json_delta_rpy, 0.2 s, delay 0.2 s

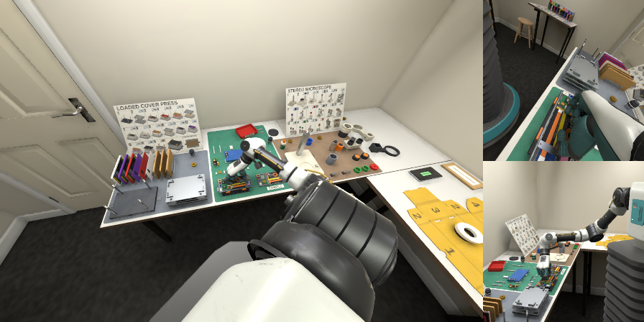R 368 -367 818, -17 11 -98, 57 83 -1, 18, tips 14 25 109, 16 72 110, 6 43 74, -10 40 67, -22 39 60. Base. Head -47 49. Camera 49 -63 1504, 45 -48 -76, -73 -69 0

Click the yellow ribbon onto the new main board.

{"arm": {"position": {"x": -0.3, "y": 0.1, "z": 0.5}, "grip": 0.18, "thumb": {"thumb_x": 0.0, "thumb_y": -0.9, "thumb_z": -0.4}}}
